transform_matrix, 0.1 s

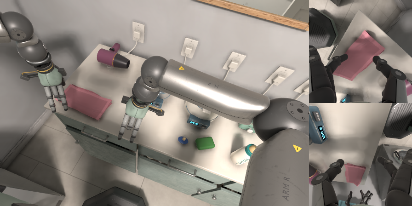R 481 52 113, 7 24 -97, -98 -16 -11, 82, tips 0 -50 145, 23 103 129, 0 50 147, -23 103 129. L 485 389 93, 6 1 -100, 85 53 6, 61, tips 0 40 145, 23 -101 131, 0 -39 147, -23 -100 131. Camera 191 -85 704, 54 10 -84, 33 -94 10
right matrix: 0.181 -0.981 0.073 0.481 -0.957 -0.159 0.242 0.052 -0.225 -0.114 -0.968 0.113; gripper: 0.082; thumb: 0.000 -0.050 0.145; index: 0.023 0.103 0.129; middle: 0.000 0.050 0.147; ring: -0.023 0.103 0.129
left matrix: -0.525 0.849 0.060 0.485 0.851 0.525 0.015 0.389 -0.019 0.059 -0.998 0.093; gripper: 0.061; thumb: 0.000 0.040 0.145; index: 0.023 -0.101 0.131; middle: 0.000 -0.039 0.147; ring: -0.023 -0.100 0.131

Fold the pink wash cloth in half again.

right matrix: 0.229 -0.972 0.052 0.487 -0.956 -0.215 0.199 0.001 -0.182 -0.096 -0.979 0.112; gripper: 0.083; thumb: 0.000 -0.051 0.145; middle: 0.000 0.049 0.147
left matrix: -0.652 0.757 0.050 0.491 0.758 0.652 0.012 0.376 -0.023 0.046 -0.999 0.092; gripper: 0.060; index: 0.023 -0.103 0.128; ring: -0.023 -0.103 0.128
